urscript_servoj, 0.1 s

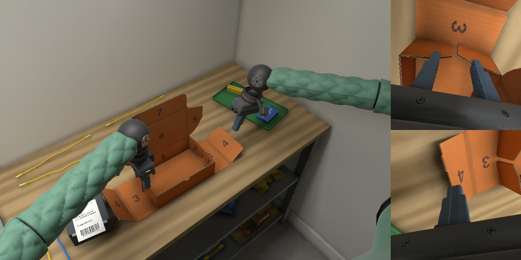R joints 5 67 -19 103 82 -71 26, 633 -545 98, 11 33 -94, 16 93 34, 0. L joints 62 11 -86 87 62 -86 -24, 710 -166 80, 0 -1 -100, 98 -17 0, 46. Torso joints 863. Base. Camera 184 149 920, 48 -51 -72, -72 -69 1
servoj([0.0947, 1.1778, -0.3354, 1.7909, 1.4239, -1.2347, 0.4466]) # right
rq_move(255) # right
servoj([1.0794, 0.1990, -1.5047, 1.5175, 1.0877, -1.4992, -0.4272]) # left
rq_move(149) # left
set_torso([0.863])
set_base([0.000, 0.000, 0.0000])

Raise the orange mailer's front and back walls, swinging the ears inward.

servoj([0.1111, 1.1207, -0.3567, 1.6775, 1.4657, -1.2476, 0.3368]) # right
servoj([1.0770, 0.1985, -1.5076, 1.5131, 1.0864, -1.4973, -0.4300]) # left
set_base([0.000, 0.000, 0.0001])
